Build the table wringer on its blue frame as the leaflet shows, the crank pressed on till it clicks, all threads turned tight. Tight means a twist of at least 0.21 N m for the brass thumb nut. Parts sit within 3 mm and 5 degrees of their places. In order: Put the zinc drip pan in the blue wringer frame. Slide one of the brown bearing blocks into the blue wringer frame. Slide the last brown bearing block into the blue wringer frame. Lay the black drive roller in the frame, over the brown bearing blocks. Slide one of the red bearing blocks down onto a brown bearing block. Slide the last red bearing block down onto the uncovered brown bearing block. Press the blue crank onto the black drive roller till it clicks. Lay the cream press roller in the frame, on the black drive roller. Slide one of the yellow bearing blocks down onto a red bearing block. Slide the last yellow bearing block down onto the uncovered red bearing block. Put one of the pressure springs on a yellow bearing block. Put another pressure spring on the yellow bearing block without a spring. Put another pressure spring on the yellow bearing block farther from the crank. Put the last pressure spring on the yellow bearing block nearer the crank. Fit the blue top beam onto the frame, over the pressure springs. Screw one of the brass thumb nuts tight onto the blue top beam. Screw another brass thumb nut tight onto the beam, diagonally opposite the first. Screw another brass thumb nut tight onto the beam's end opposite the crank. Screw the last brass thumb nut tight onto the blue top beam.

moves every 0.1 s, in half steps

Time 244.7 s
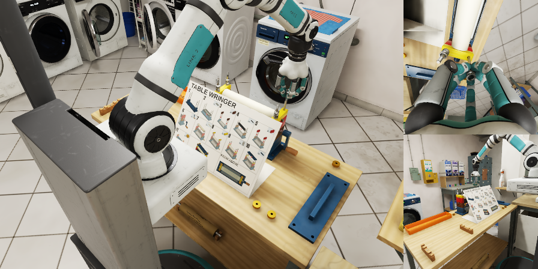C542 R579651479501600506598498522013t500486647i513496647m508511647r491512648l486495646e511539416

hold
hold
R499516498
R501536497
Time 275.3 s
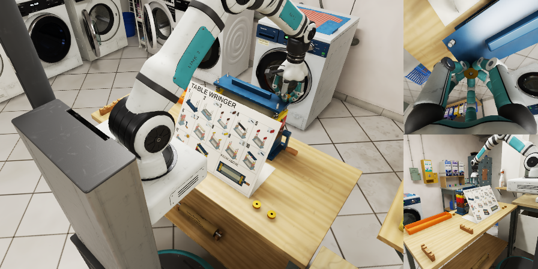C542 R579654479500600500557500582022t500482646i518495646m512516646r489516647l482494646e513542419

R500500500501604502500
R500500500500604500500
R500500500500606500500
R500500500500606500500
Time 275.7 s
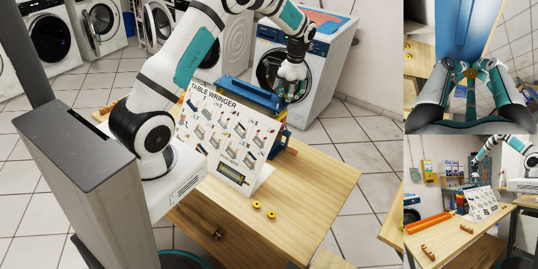C542 R579654479500600500600500508022t500482646i518495646m512516646r489516647l482494646e513542419

R500500500500606500500
R500500500502604499500
R500500500502604499500
R502500499500606500500
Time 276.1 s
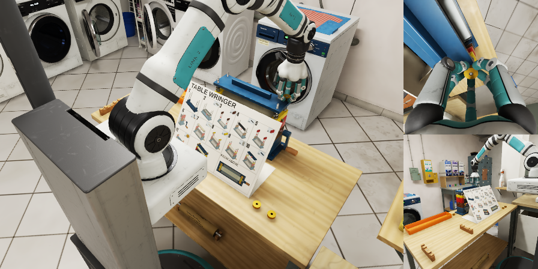C542 R579654479500600500576500435022t500482646i518495646m512516646r489517647l482494646e513542419

R502500499500606500500i474507483m476480480r517473479l527513481
R502500499502604499500
R502500499502604499500
R501500497502604499500
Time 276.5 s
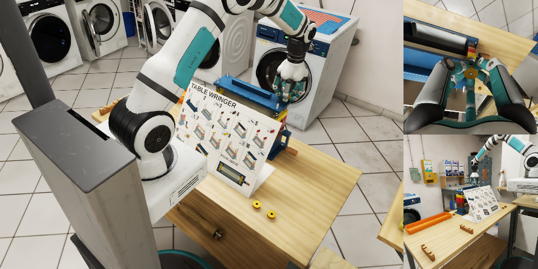C542 R579654479500600500518500402022t500482646i518495646m511516646r489516647l482494646e513542419

R501500497500604500500
R501500497500596500500
R499500498502584499500
R499500498502558499500
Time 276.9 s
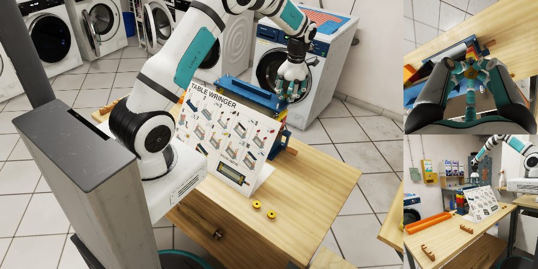C542 R579654479500600500445500417022t500482646i518495646m511516646r489516647l482494646e513542419

R499500498500526500500
hold
Ri474505483m478479480r518474478l526515481
Rt500517490i475505484m480478481r518475480l526512482
R499500498502498499500t500508496i487503494m489490493r509487492l513507493
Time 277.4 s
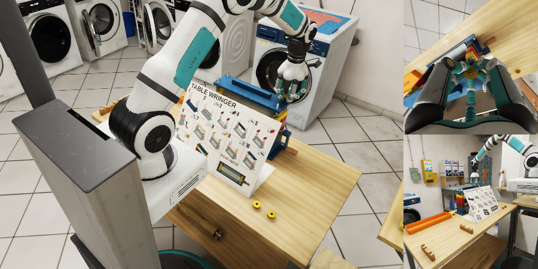C542 R579654479500600500440500420022t500482646i518495646m512516646r489516647l482494646e513542419

R499500498502496499500t500500499i500501500m499500500r500499500l501500500
R499500498500494500500t500499500i501500500m500501500r499500500l499500500
R499500498500494500500
R499500498500476500500t500500499m500500499r500500499l500500499
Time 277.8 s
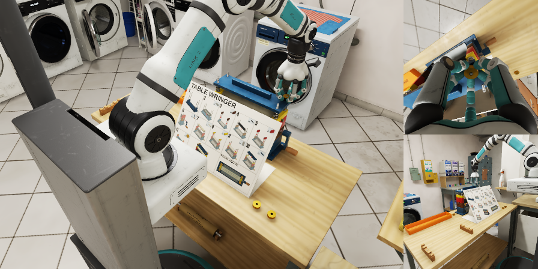C542 R579654479500600500444500417027t500481646i520495646m513518647r487518647l480493647e513542419

R499500498500448500500t500499499i500499499m500501499r500501499l499500499
R499500498500422500500t500494499i504497499m503504499r497504499l495499499
R498500496500406500500t500493501i506496500m504505500r497505500l493499500
R498498496502400499500i506496500m503503500r497505499l495499500
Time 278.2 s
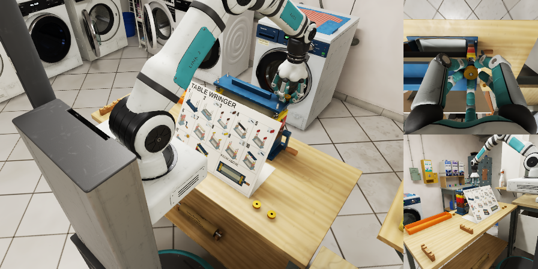C542 R579654479500600500491500400034t500476645i523493646m515521646r485521646l476492646e513542419

R498496496502398499500i503498501r499502500
R498496496500398500500
R499498498500398500500r500499500
R499498498500398500500
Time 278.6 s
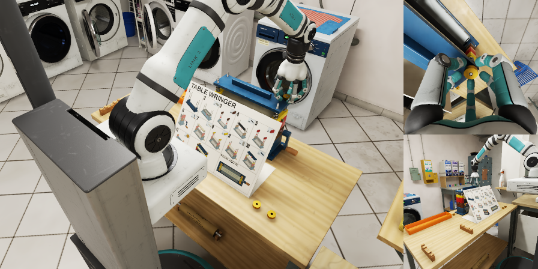C542 R579654479500600500570500429039t500473646i526491646m516522646r484523646l474491646e513542419

R498498496500398500500
R498498496500398500500
R501498497500398500500
R501498497500398500500
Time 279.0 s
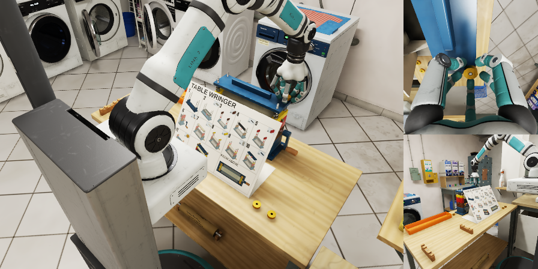C542 R579654479500600500599500488039t500473646i526491646m516522646r484522646l474491646e513542419

R499498498500398500500
R499496498500398500500
R498496496500398500500
R500498496500398500500
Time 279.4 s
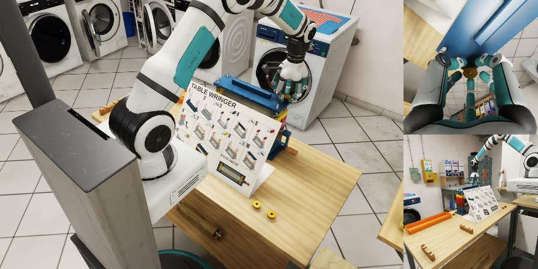C542 R579654479500600500573500568039t500473646i526491646m516522646r484522646l474491646e513542419

R501498497500398500500
R499498498500398500500
R499498498500398500500
R499498498500398500500
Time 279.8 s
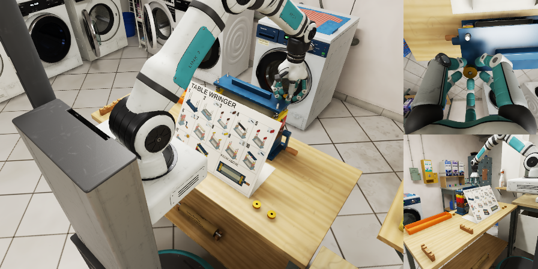C542 R579654479500600500515500599039t500473646i526491646m516522646r484522646l474491646e513542419

R499498498500398500500
R499498498500398500500
R500498496500398500500
R500498496500398500500
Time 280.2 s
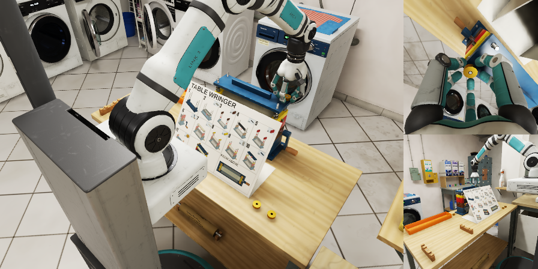C542 R579653479500600500434500575039t500473646i526491646m516522646r484522646l474491646e513542419

R499498498502398499500
R499498498502398499500
R499498498500398500500
R501496497500398500500
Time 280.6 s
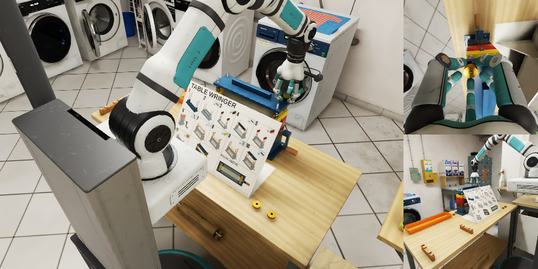C542 R579653479500600500400500508039t500473646i526491646m516522646r484522646l474491646e513542419

R499498498500400500500
R498498496500410500500
R498498496500424500500
R501498497502456499500
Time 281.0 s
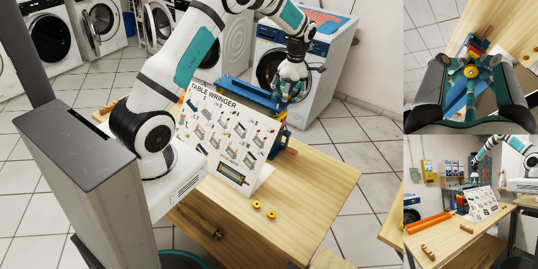C542 R579653479500600500414500448039t500473646i526491646m516522646r484522646l474491646e513542419

R501498497502486499500
R498498496500498500500
hold
R499498498t500501500i499501500r501499500l501500500
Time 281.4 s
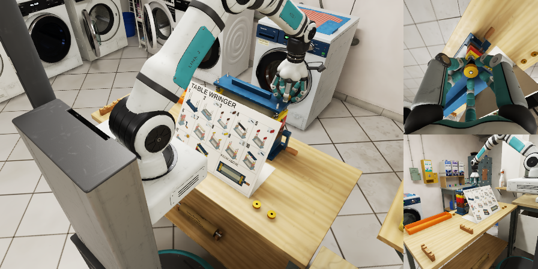C542 R579653479500600500416500446039t500473646i526491646m516522646r484522646l474491646e513542419

R501498497500502500500t500504500i496502500m498497500r503497500l504501500
R501498497500504500500
R499498498500506500500t500504500i495501500r503497500l504501500
R499498498500508500500t500504500i495501500m498497500r502496500l504502500
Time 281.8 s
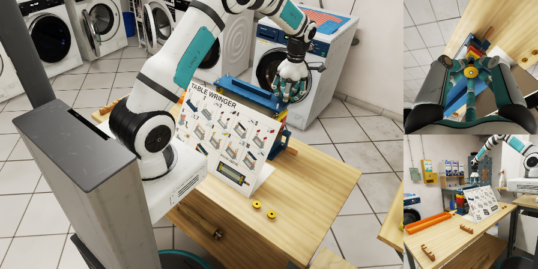C542 R579653479500600500414500448032t500477646i523493647m514520646r486520646l477492646e513542419

R499498498500526500500t500504500i495501500m498497500r502496500l504502500
R498498496500548500500t500505500i500500499m498497500r502496500l504502500
R498498496500574500500t500499500i501500499m497497500r503496500l504501500
R498500496500596500500t500504498i493503497m497497498r503496498l504501498
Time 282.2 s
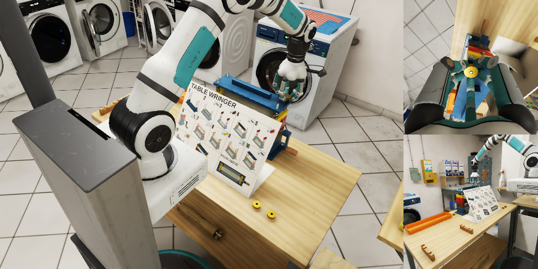C542 R579653479500600500400500490026t500479647i522492647m513517647r488516647l481494647e513542419

R498500496500604500500t500512493i481507491m491488492r509488491l515504491
R499500498500604500500t500520489i472510484m485481485r514480484l524507484
R499498498500606500500t500522487i471510481m484479483r516478482l527508481
R499498498500606500500i471509481
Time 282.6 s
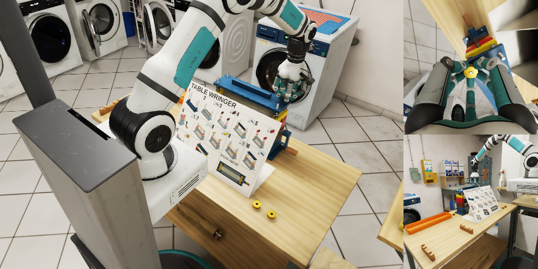C542 R579654479500600500423500564022t500481646i519494646m512515645r489514646l482495645e513542419

R499496498502606499500i472507482l527506482
R499496498502606499500
R499496498500604500500r517479482
R497496499500604500500
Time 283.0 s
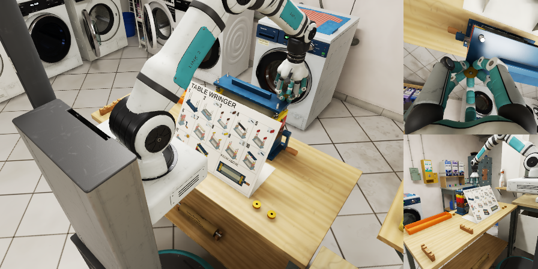C542 R579654479500600500492500600022t500481646i519494646m512515645r489515646l482495645e513542419

R497498499500606500500
R497498499502606499500
R497496499502606499500
R497496499500606500500i471506482l527505482
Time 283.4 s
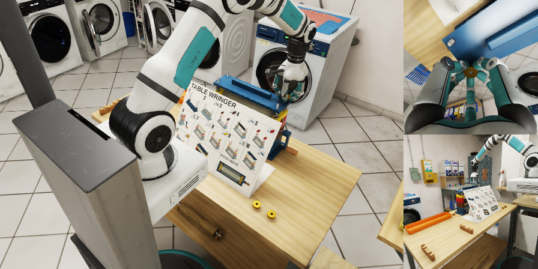C542 R579654479500600500566500575022t500481646i519494646m512515645r489515646l482495645e513542419

R497498499501604502500
R497498499502604499500
R497496499502606499500
R497496499500606500500m484481484l528504482
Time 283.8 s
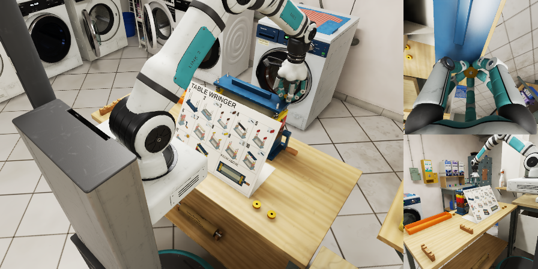C542 R579654479500600500599500516022t500481646i519494646m512515645r489515646l482495645e513542418

R497498499500606500500
R497498499500606500500
R498496501500604500500
R498498501500604500500
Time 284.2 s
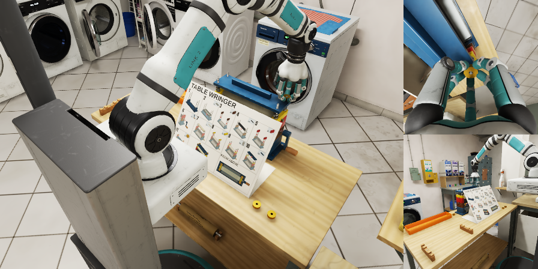C542 R579654479500600500575500434022t500481646i519494646m511515645r489515646l482495645e513542419

R498498501500606500500
R497496499500606500500i471505482m484480484l528503482
R499498498500606500500
R500498500500606500500
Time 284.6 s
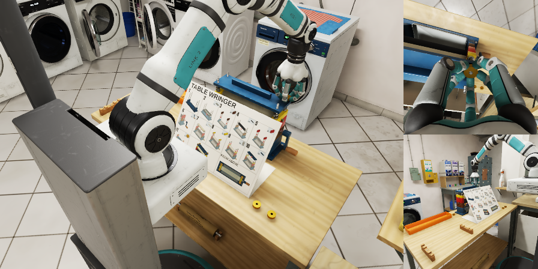C542 R579654479499600500505500400022t500481646i519493646m511515645r489515646l482495645e513542419

R498498501500604500500
R499498498500596500500
R499498498500582500500
R499498498500554500500
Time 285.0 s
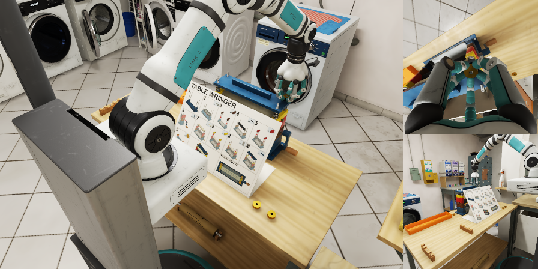C542 R579654479500600500442500418022t500481646i519493646m511515645r489515646l482495645e513542419

R499498498500522500500
Ri472505482m485481485r517480483l527503482
R499498498500500500500t500515491i479503488m489487490r513486489l521500488
hold
Rt500514493i481503490m490488492r511487491l518502490
R499498498500498500500t500507497i490501496m495494497r505494496l509500496
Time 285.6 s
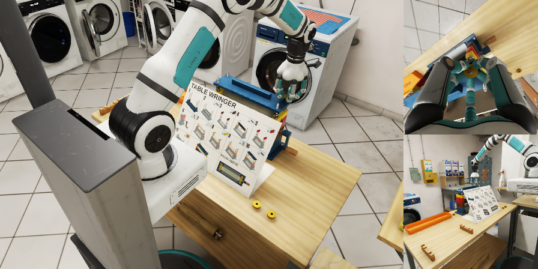C542 R579654479500600500438500421022t500481646i519492647m512516645r489515646l482494646e513542419

R499498498500496500500t500501500i499500500m499500500r500499500l500501500
R499498498500496500500t500500499i500500499m500500499r500501500l499500500
R499498498500494500500t500500499i500500499m500500499
R499498498500474500500t500499499i500499499m500500499r500500499l500499499
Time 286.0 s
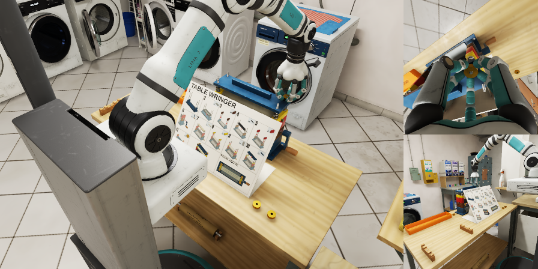C542 R579654479500600500441500419026t500479646i521493647m513517646r487516646l480494646e513542419

R499498498500446500500t500498500i501499500m501501500r499501500l499499500
R499498498500422500500t500494500i505498500m504504500r497505500l495498500
R501498497500408500500t500494500m505506500r497507500
R501498497501400502500i504499500l495498500
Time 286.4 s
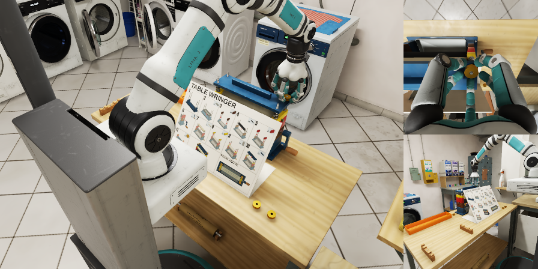C542 R579654479500600500500500400037t500473646i525491647m516522646r485521646l476492646e513542419

R500498496501398502500i502500500m501502501r499503500l497499501
R500498496500398500500
R498498496502396499500
R499498498500396500500
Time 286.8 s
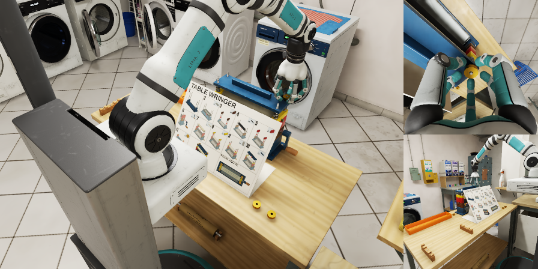C542 R579654479500600500570500429040t500472646i526491647m517523647r484523646l474492647e513542419

R501498497500398500500
R501500497500398500500
R498498496500398500500
R498498496500398500500
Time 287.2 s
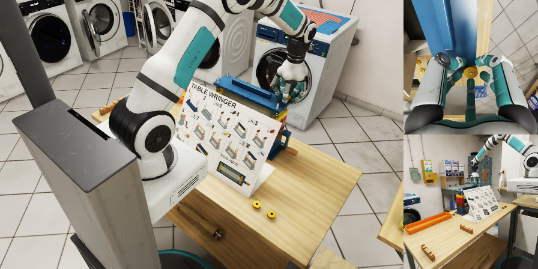C542 R579654479500600500600500498040t500472646i526491647m517523647r484523646l474492647e513542419

R499498498500398500500
R501498497500398500500
R499498498500398500500
R498498496500396500500
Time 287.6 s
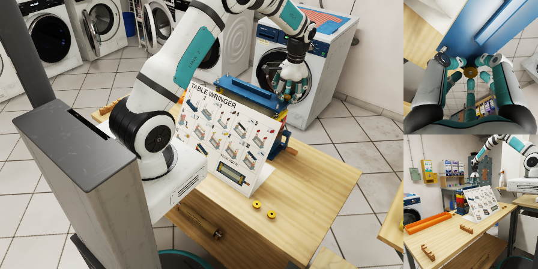C542 R579654479500600500573500568040t500472646i526491647m517523647r484523646l474492647e513542419

R498498496500396500500
R501498497500398500500
R501498497500398500500
R499498498500398500500
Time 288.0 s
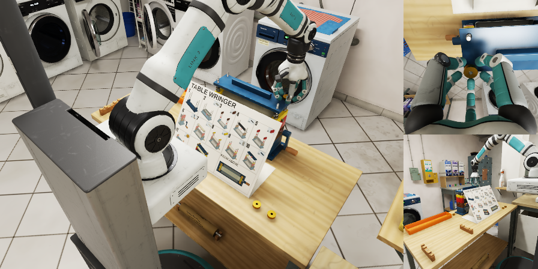C542 R579654479500600500504500600040t500472646i526491647m517523647r484523646l474492647e513542418

R499498498500398500500
R499498498500398500500
R498498496500398500500
R498498496500398500500
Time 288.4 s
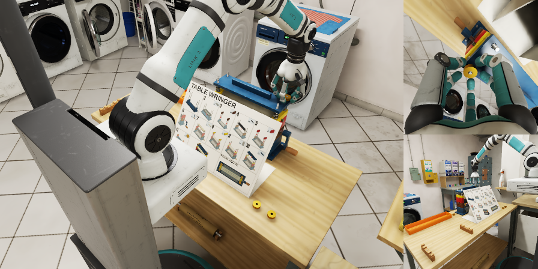C542 R579654479500600500433500575040t500472646i526491647m517523647r484523646l474492647e513542419

R501498497500396500500
R501498497500396500500
R499498498502398499500
R499498498502398499500
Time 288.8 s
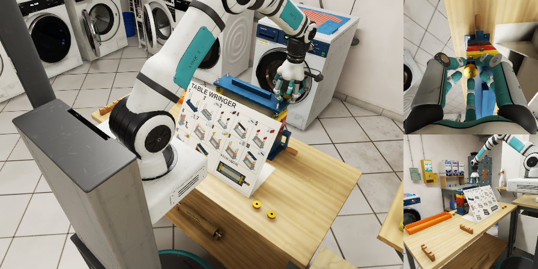C542 R579654479500600500400500506040t500472646i526491647m517523647r484523646l474492647e513542419

R499498498500400500500
R500498496500410500500
R500498496500428500500
R499498498500460500500
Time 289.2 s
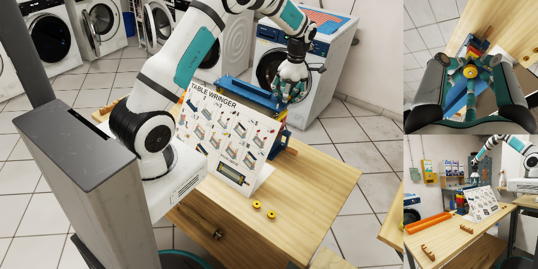C542 R579654479500600500414500449040t500472646i526491647m517523647r484523646l474492647e513542418

hold
hold
Rl501500500
R500498496500502500500t500503501i496502500m498497500r501497501l504501500
R500498496500504500500t500504501i495502500m497496500r502496501l505502500
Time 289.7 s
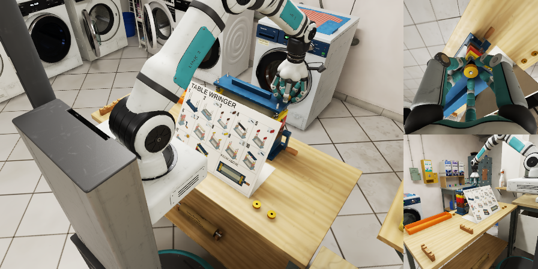C542 R579654479500600500415500447040t500472646i526491647m517523647r484523646l474492647e513542419

R499498498502506499500t500505500m497496500l505502500
R499498498502508499500t500506500i495502500m497496500r504495500l506502500
R499498498500526500500t500506500i495502500m497496500r504495500l506502500
R501498497500548500500t500501500i495502500m497496500r504495500l506502500
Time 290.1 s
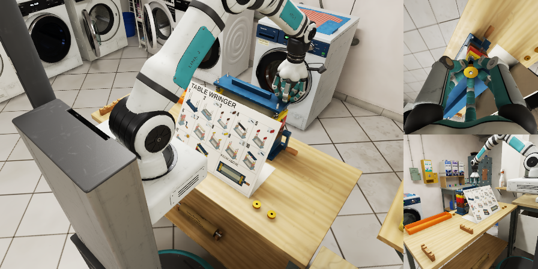C542 R579654479500600500412500453029t500478647i521493647m513518647r487518647l480494647e513542419

R498500496500574500500t500502499i498501499m499499499r501498499l502500499
R498500496500594500500t500510495i488504493m493490493r507489492l512503493
R498500496500604500500t500518490i478508486m486482486r514480485l523507485
R498498496500606500500t500523486i471510480m483477481r518475479l530509479
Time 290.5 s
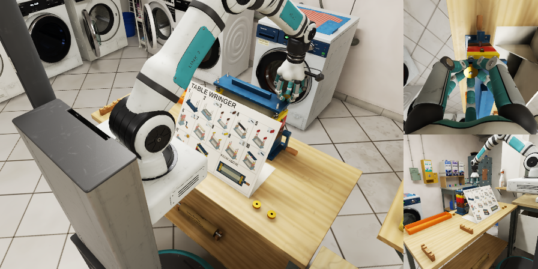C542 R579654479500600500402500520024t500480647i519493646m512516646r489516647l482495647e513542419

R498498496500606500500t500522487i473510481
R498496496501604502500m484478483r516475481l529507480
R499496498501604502500i474511482r515474481
R499496498500606500500
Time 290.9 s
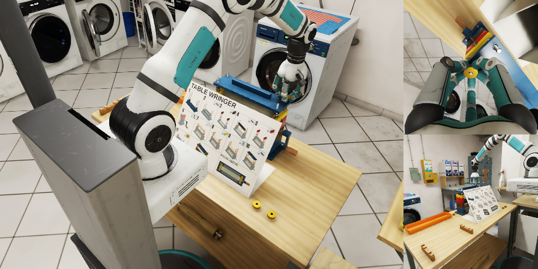C542 R579654479500600500437500578023t500481646i518493646m511515645r490517646l482495647e513542418

R499496498500606500500
R499496498500606500500
R499496498500606500500i474512482r514474481
R499496498500604500500
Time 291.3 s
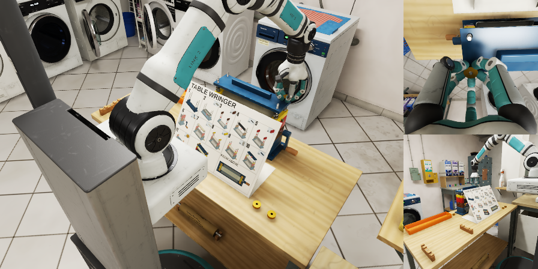C542 R579654479500600500512500599023t500481646i518493646m511515645r490517646l482495647e513542419

R499496498503604501500l530506479
R499496498502606499500
R499496498500606500500
R499496498500606500500i475512481r514473480
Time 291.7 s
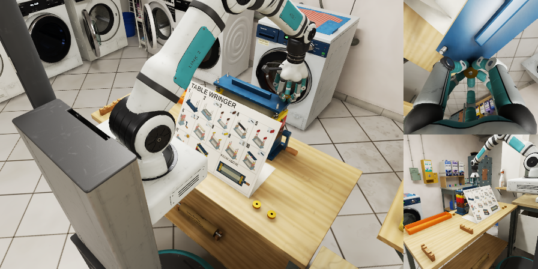C542 R579654479500600500579500561023t500481646i518493646m511516645r489516646l482495647e513542419

R499496498500606500500
R499496498502604499500
R499496498502604499500
R498496496502606499500
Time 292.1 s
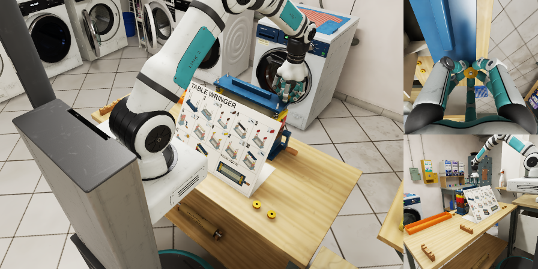C542 R579654479500600500599500487023t500481646i518494646m510516645r489516646l482494647e513542419

R499496498500606500500
R499496498501606502500
R499496498502604499500i474510482m487477483r514474480l529509479
R498496496502604499500
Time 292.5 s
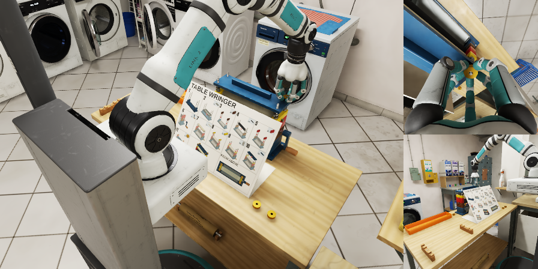C542 R579654479500600500552500414023t500481646i518496646m509517645r487514646l483492646e513542419

R499496498500606500500i474507482m489475483r517476481l528512479
R499496498500606500500i473506482m490474483l527514480
R499496498500604500500
R499496498500596500500
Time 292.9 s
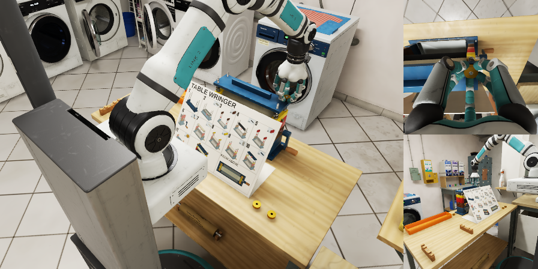C542 R579654479500600500476500403023t500481646i519497646m509517646r487514646l483492646e513542419

R498496496500584500500i472505482m491473483r518477481l527515479
R498496496500554500500
R498496496500522500500
hold
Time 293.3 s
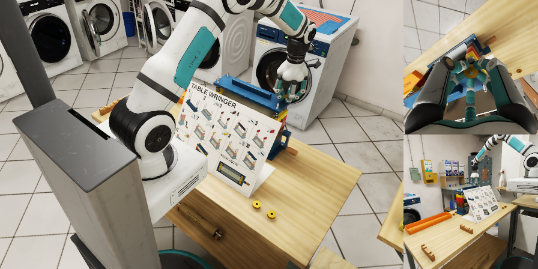C542 R579654479500600500438500421023t500481646i519495646m510517646r488515646l483494646e513542419

hold
R500496496500498500500t500514493i480504489m491483490r511484489l518510488
R500496496500496500500t500503499i495501498m498495498r503496498l505502498
R500498496500494500500t500499500i501500500m501500500r500501500l499500500
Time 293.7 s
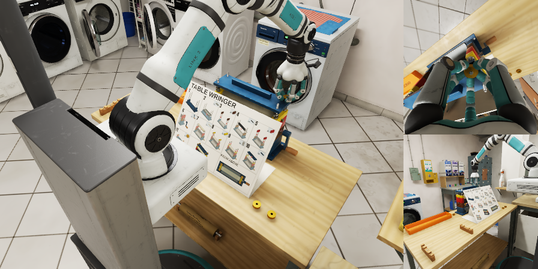C542 R579654479500600500439500421024t500480647i519495647m510517646r488515646l483493647e513542419

R501498497500490500500m501500500
R501498497500466500500t500500499m501500499r500501499l500501499
R499498498500438500500t500500499i500500499m501500499l500501499
R499498498500416500500t500497499i503498499m503502499r498503499l497500499
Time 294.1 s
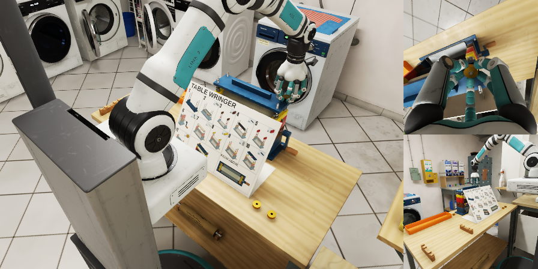C542 R579654479500600500461500408028t500478647i521495647m511519646r487517646l481492647e513542419

R498498496500404500500t500494500i506497500m505504500r497505500l493499499
R500498496500398500500t500495500i506496500m506504500l492499499
R501498497500398500500i503498501m503502501l495499501
R499498498500398500500l498500501
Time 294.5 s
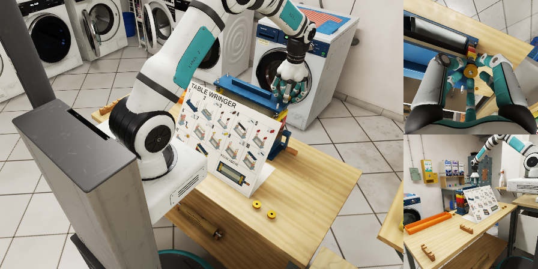C542 R579654479500600500534500406038t500473646i526492646m517523646r484521646l474491646e513542419

R499498498500396500500
R499498498500396500500
R501498497500398500500
R500498496500398500500
